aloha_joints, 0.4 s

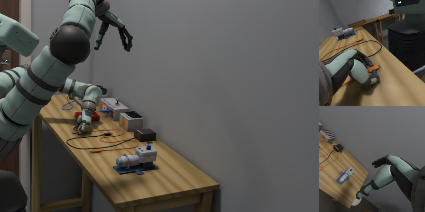R joints 162 61 -90 86 -110 119 -161, 456 -100 428, 0 0 -100, 100 0 0, 81, tips 13 -10 103, 18 89 104, 3 90 105. L joints 86 74 -81 76 -71 106 81, 486 295 -2, -50 -2 -87, -3 100 0, 3, tips 15 -26 90, 16 -48 91, 6 -36 56. Torso joints 143. Base. Camera -43 -1273 614, 49 83 -27, 87 -48 9
[1.505, 1.293, -1.419, 1.330, -1.236, 1.854, 1.414, 0.04, 0.015, -0.026, 0.090, 0.016, -0.048, 0.091, 0.006, -0.036, 0.056, 2.830, 1.064, -1.573, 1.503, -1.919, 2.073, -2.816, 1.00, 0.013, -0.010, 0.103, 0.018, 0.089, 0.104, 0.003, 0.090, 0.105, 0.143, 0.000, 0.000, 0.000]

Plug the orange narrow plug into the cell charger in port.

[1.524, 1.304, -1.417, 1.345, -1.250, 1.865, 1.409, 0.00, 0.016, -0.037, 0.085, 0.018, -0.036, 0.085, 0.006, -0.036, 0.053, 2.831, 1.065, -1.573, 1.504, -1.919, 2.074, -2.816, 1.00, 0.013, -0.010, 0.103, 0.018, 0.089, 0.104, 0.003, 0.090, 0.105, 0.143, 0.000, 0.000, 0.000]
